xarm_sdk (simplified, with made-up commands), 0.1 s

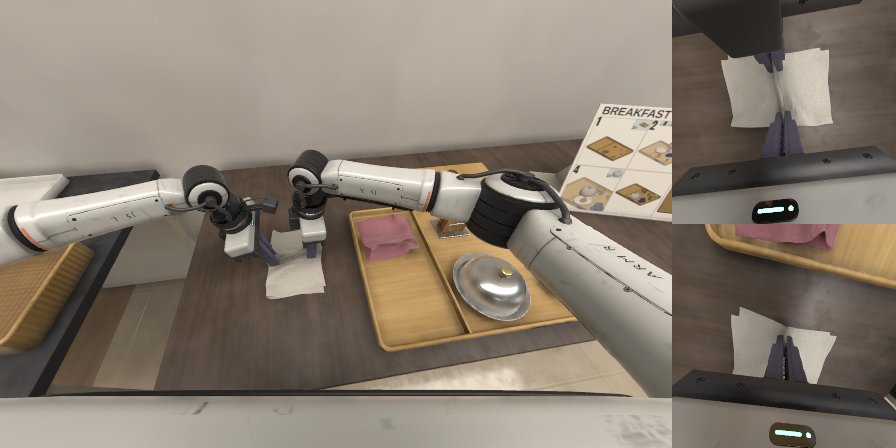R 454 66 851, -2 8 -100, -98 -20 0, 4. L 432 161 852, 4 -21 -98, -98 -19 0, 3. Base. Head 0 52. Camera 146 0 1360, 62 0 -78, 0 -100 0
right.set_servo_cartesian([454.2, 66.0, 851.0, 179.9, 4.5, -78.6])
right.set_gripper_position(24)
left.set_servo_cartesian([432.4, 161.5, 852.0, 179.9, -12.2, -78.7])
left.set_gripper_position(23)
base.move(0.0, 0.0, 0.0)
head.move(0.0, 51.7)

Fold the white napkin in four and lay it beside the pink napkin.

right.set_servo_cartesian([455.2, 64.1, 864.0, 179.9, 4.3, -78.8])
right.set_gripper_position(37)
left.set_servo_cartesian([432.4, 162.4, 865.0, 179.8, -12.0, -78.7])
left.set_gripper_position(0)
base.move(0.0, 0.1, 0.0)
head.move(0.2, 51.6)
